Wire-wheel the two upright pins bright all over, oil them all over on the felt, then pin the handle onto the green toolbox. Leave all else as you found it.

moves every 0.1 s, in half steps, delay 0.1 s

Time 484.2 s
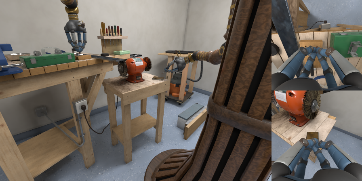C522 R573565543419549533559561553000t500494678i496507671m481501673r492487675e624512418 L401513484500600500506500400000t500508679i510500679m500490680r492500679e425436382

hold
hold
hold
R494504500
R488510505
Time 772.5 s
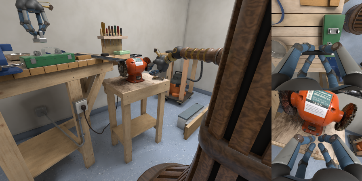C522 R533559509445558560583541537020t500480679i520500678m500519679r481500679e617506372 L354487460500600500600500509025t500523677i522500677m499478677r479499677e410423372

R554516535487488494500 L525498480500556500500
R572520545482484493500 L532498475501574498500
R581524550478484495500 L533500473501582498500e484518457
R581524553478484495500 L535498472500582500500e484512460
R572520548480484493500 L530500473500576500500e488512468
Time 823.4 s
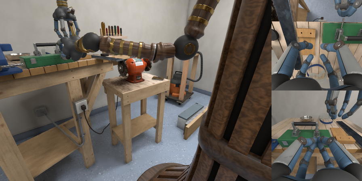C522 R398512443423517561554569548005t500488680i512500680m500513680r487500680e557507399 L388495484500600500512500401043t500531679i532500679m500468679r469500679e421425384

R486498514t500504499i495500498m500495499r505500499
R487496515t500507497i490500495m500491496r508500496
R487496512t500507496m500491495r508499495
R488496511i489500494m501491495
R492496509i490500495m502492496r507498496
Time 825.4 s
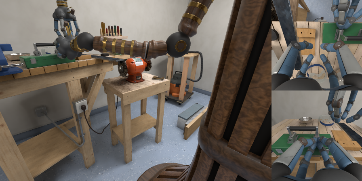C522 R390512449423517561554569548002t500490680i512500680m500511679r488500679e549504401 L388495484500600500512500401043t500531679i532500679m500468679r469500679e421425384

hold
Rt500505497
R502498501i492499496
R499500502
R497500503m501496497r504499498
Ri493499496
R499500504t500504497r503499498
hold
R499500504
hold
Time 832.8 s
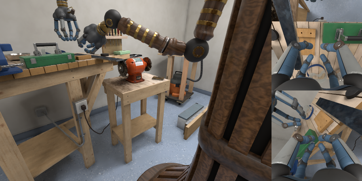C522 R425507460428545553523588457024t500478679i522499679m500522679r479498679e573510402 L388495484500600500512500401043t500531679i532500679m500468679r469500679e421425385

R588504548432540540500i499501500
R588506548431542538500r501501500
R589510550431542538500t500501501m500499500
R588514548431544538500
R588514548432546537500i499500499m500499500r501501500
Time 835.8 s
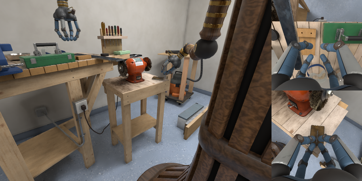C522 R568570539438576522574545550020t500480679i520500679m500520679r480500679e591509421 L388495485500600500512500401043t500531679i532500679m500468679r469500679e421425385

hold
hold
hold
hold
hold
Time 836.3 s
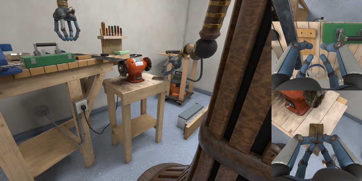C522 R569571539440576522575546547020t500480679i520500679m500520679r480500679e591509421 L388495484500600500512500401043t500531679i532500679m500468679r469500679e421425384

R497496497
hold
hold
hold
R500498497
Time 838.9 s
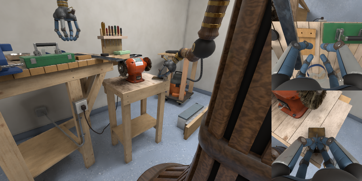C522 R560579542440577524577546545005t500488680i512500680m500513680r487500680e589508422 L388495485500600500512500401043t500531679i532500679m500468679r469500679e421425385

Rt500505498i492500496m500494497r507500497
R501498496t500506497i490500495m500492496r508500496
R504498495t500507496m500491495r509500495
R511498493i490500495
R516498490t500506497m501492496r507499496
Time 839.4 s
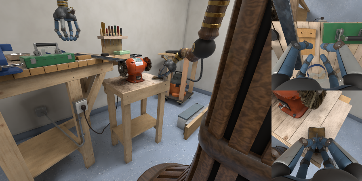C522 R560579542440577524577546545002t500489680i511500681m500511680r489500680e589508422 L388495485500600500512500401043t500531679i532500679m500468679r469500679e421425385

R519498490i491500495m501493496
R519498490
R518498491i491501495m502493496r507498496
R518498491
R516498490m502494496r506498496
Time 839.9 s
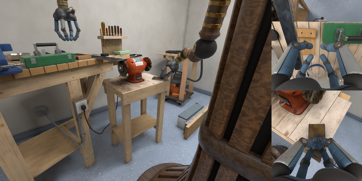C522 R565579539440577524577546544002t500489680i511500681m500511680r489500680e590509420 L388495485500600500512500401043t500531679i532500679m500468679r469500679e421425385

R513498490t500505496i492501495
R508498494t500501497i496501496m503498497r502498497
Rt500494498i505501498m503505499r494497499
Rt500490499i510501499m503510500r489497500
Rt500491500i510501500m502510500r490498500
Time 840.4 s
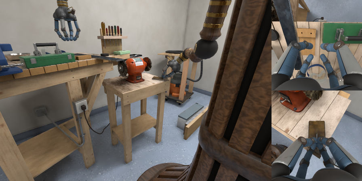C522 R568579538440577524577546545007t500486678i513500679m501513679r487499678e591509419 L388495485500600500512500401043t500531679i532500679m500468679r469500679e421425385

hold
Ri503500500m499503500r497501500
Rm498502501r499502501
Rt500501500m497501501r500503501
Ri499499500m497500501r500503501
Rm497500501r500503501
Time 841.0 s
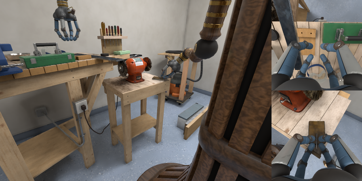C522 R568579538440577524577546545022t500479679i521501679m501521678r480498678e591509419 L388495485500600500512500401043t500531679i532500679m500468679r469500679e421425385

Rm498499501r500502501
Rr501502500
hold
Rm499500500
Rt500502500i497500500m500496500r504499500
Rt500505500i495500500m501494500r506498500
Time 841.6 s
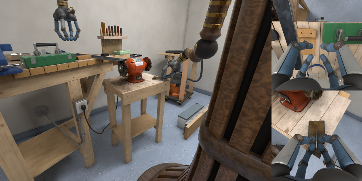C522 R568579538440577524577546545020t500480679i520500679m499519679r481502679e591509419 L388495485500600500512500401043t500531679i532500679m500468679r469500679e421425385

Ri495500500
Rt500505500i494500499m501493499r506499499
Rt500505500i494500499m500493499r506500499
Rt500505500i495500500m500494499r506500500
Rt500505500i495500500m500494499r506500500
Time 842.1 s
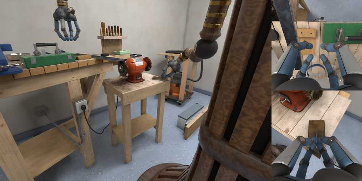C522 R568579538440577524577546545005t500487679i513500679m500511680r488500679e591509419 L388495485500600500512500401043t500531679i532500679m500468679r469500679e421425385

Rt500506499i494500499m500495499r506500499
Rt500507499i493500499
Rt500506497i492500496m500492496r509500496
Rt500506496i491500495m501492495r509499495
R501498498t500506496i491500495m502491496r510498496
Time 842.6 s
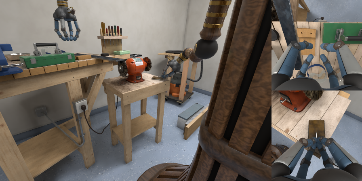C522 R568579538440577524577546545001t500489681i511500681m499510681r490501681e591509419 L388495485500600500512500401043t500531679i532500679m500468679r469500679e421425385

R503498497r509498497
R507498495m503492497r508497497
R508498494t500506497i492500496
Rt500503497i496500496m503498497r502497497
Rt500496498i503500498m504507498r493496498
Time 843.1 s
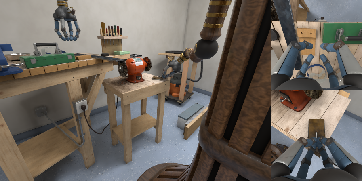C522 R569579538440577524577546545002t500488680i512499681m500509681r491500681e591509419 L388495485500600500512500401043t500531679i532500679m500468679r469500679e421425385

Rt500491498i508500498m504514498r486496498
Rt500492499i508500499m504514499
Rm501509500r491499500
Rm499503500r497501500
Rm498500500
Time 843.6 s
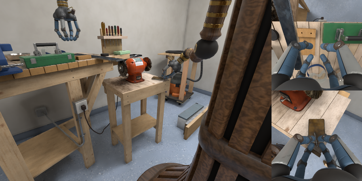C522 R569579538440577524577546545024t500479679i520499679m504523679r478496679e591509419 L388495485500600500512500401043t500531679i532500679m500468679r469500679e421425385

Ri500501500m498499500r501502500
Rt500501500
Rm499498500
Rr501501500
Rm499499500
Rr501501500
Rm499499500r501501500
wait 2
R503498497502496501500
R505500497503492505500
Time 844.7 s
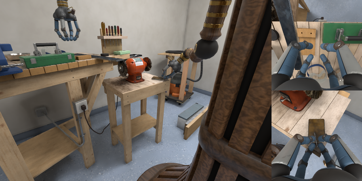C522 R569579538440576524577546545020t500480679i520500679m500520679r480500679e591509419 L388495485500600500512500401043t500531679i532500679m500468679r469500679e421425385

R507500498504484511500
R507500498502480513500
R507500498504480514500e514488546
R507502498505482512500
R505506497502488507500
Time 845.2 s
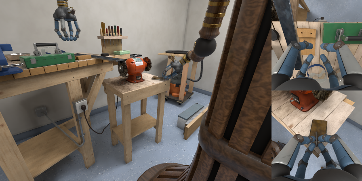C522 R571580537429569516563552558020t500480679i520500679m500520679r480500679e593507427 L388495485500600500512500401043t500531679i532500679m500468679r469500679e421425385

R500506497500494503500
R500508497
R500506497
R500502497
hold
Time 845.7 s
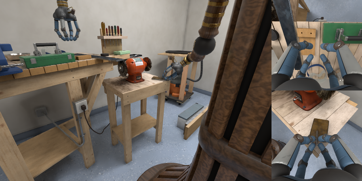C522 R571582537427567514559553561020t500480679i520500679m500520679r480500679e594506431 L388495485500600500512500401043t500531679i532500679m500468679r469500679e421425384

Rt500502500i498500500m500498500r503500500
Rt500502499i497500499m500497499r504500498
hold
Rt500501500i497500499m500497499r503500499
Rt500499500i501500500m499500500r499500500
Rt500501500i499500500m500499500r501500500
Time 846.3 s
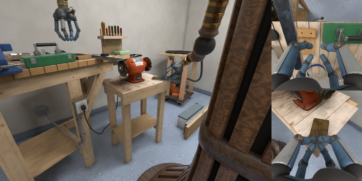C522 R571582537427567514560553561015t500482678i517500678m500517678r484500678e594506431 L388495485500600500512500401043t500531679i532500679m500468679r469500679e421425384

Ri499500500m500499500
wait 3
Rt500499500r499500500
Rt500501500i499500500m500499500r501500500
Rt500501500
Rt500501500r501500500
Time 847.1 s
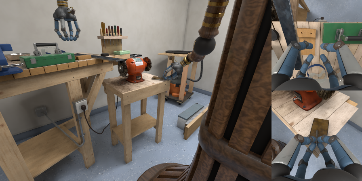C522 R571582537427567514560553561013t500483678i516500678m500516678r484500678e594506431 L388495485500600500512500401043t500531679i532500679m500468679r469500679e421425384

hold
Rt500499501i501500501m500501501r498500501
hold
hold
R500496497
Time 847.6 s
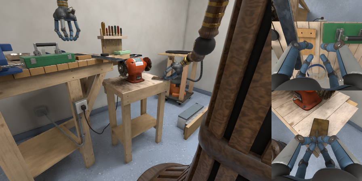C522 R571582537427567514560553561014t500483679i517500679m500517679r483500678e594506431 L388495485500600500512500401043t500531679i532500679m500468679r469500679e421425384

R500494497
R498490499
R498488499
R500488497
R500486497
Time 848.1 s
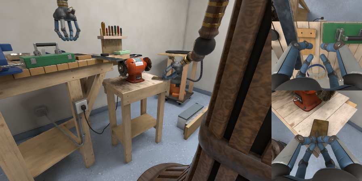C522 R570581537427567514560553561015t500483679i517500679m500517679r483500679e594506431 L388495485500600500512500401043t500531679i532500679m500468679r469500679e421425384

R498484499
R496484499
R496484499
R494484498
R494482498
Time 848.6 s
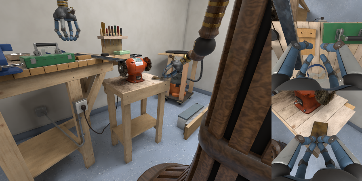C522 R570577537427567514560553561015t500483679i517500679m500517679r483500679e594506430 L388495485500600500512500401043t500531679i532500679m500468679r469500679e421425385

R493484499
R493486499
R494486498
R497490497
hold
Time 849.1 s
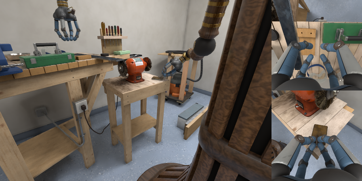C522 R568573538427567514560553561015t500483679i517500679m500517679r483500679e593507429 L388495485500600500512500401043t500531679i532500679m500468679r469500679e421425385

hold
Rt500505500i495500500m500494500r504500500
hold
Rt500505500i495500500r505500500
Rt500505500i494500500m499500499r500501500
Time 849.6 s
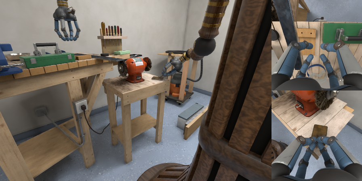C522 R568573538427567514560553561007t500487679i513500679m501514680r484499679e593507429 L388495485500600500512500401043t500531679i532500679m500468679r469500679e421425384

Rt500505500i494500500
Rt500506500i493500499r499501499
Rt500503498i495499497m499494498r505501498
Rt500503497i494499495m500491497r508500497
Rt500504497i492498495m500490497r509500497
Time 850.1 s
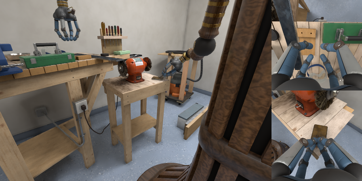C522 R568574538427567514559553561005t500490680i511501681m500515680r484499679e593507429 L388495485500600500512500401043t500531679i532500679m500468679r469500679e421425384

R500498497i492499496r508501497
hold
Rm499492496
Ri493500496
R501498498t500504497
hold
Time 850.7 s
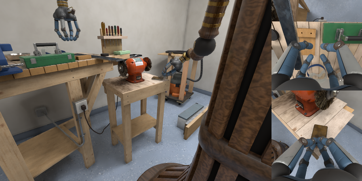C522 R568574538427567514560553561003t500490680i511501680m501513680r486498680e593507429 L388495485500600500512500401043t500531679i532500679m500468679r469500679e421425384

R500498497m499493496
hold
Rt500504498
Ri494501496
hold
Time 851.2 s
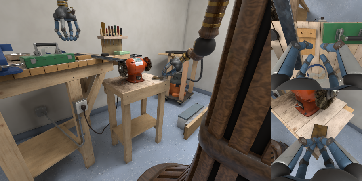C522 R568574538427567514559553561004t500490679i511501680m501513680r486498680e593507429 L388495485500600500512500401043t500531679i532500679m500468679r469500679e421425384

hold
Rt500503498
Rm498493496
Ri494501497
R500496497
R500490497
R500484497
R500478497i494500497
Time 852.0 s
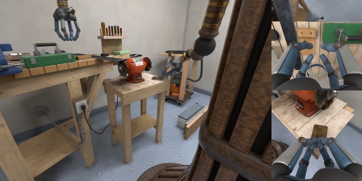C522 R568573538427567514560553561004t500489679i511501679m501513680r486498680e593507428 L388495485500600500512500401043t500531679i532500679m500468679r469500679e421425384

R500476497
R500480497m498494497
R501486498
R500492500
Rt500503498m498494496
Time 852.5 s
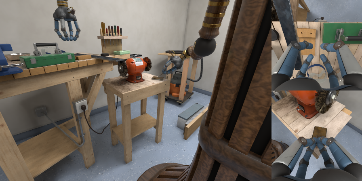C522 R568569537427567514560553561004t500489679i511501679m500513680r486498680e593507428 L388495485500600500512500401043t500531679i532500679m500468679r469500679e421425385

Ri494501497
hold
Ri496501498
Rt500505497i492500496m500490495r510501495
R500500497500500497500t500507496i490500494m500488494r511501494
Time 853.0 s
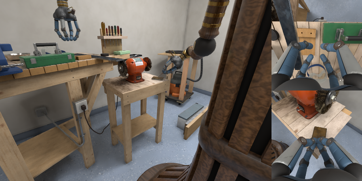C522 R568568538427567514560553561002t500490678i509501679m499512679r488499679e593507428 L388495485500600500512500401043t500531679i532500679m500468679r469500679e421425384

R497504497500500494500i490499494r511501494
R497508497499500492500t500507497i489499494m500488494
R494508498499500489500
R490502499497500485500t500506497i492500496m500490495r509502495
R487496500497500479500t500506497
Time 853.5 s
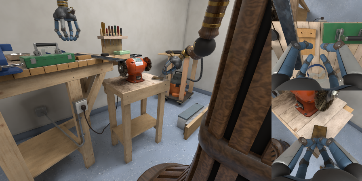C522 R568571538431571513563549560001t500491678i509501678m500511679r488499679e592507427 L388495485500600500512500401043t500531679i532500679m500468679r469500679e421425384

R484492500495500475500i491499496
R484488500493500471500r509501495
R482486500495498469500
R482488503496500471500
R482490503495500472500
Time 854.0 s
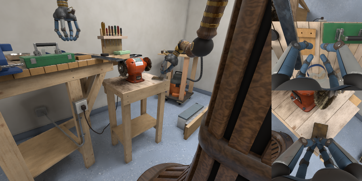C522 R564569538451587509573536558001t500491679i509501679m500512679r488499679e589507428 L388495485500600500512500401043t500531679i532500679m500468679r469500679e421425385

R482492500495500472500
R482492500493500471500
R482494500495500472500
R487494500497500482500
R494496498499500492500
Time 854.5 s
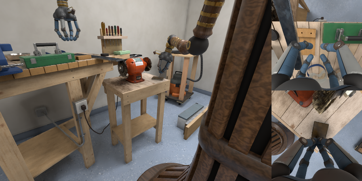C522 R560568539476597504580517557001t500491679i509501679m500512679r488499679e585505432 L388495485500600500512500401043t500531679i532500679m500468679r469500679e421425384

hold
hold
hold
hold
Ri492500495m500490495r508501496
Rt500505498i493500496m500491496r506501497
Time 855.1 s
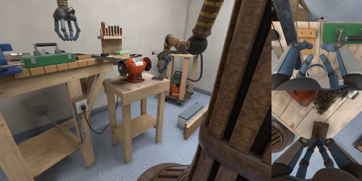C522 R559568539480598504581515557001t500491679i509501679m500512679r488499679e584505432 L388495485500600500512500401043t500531679i532500679m500468679r469500679e421425384

Rt499504498i494500496m500492496
R503500497i495500497m500493496r505501497
R504502495
R502504494
R501506496i495500498
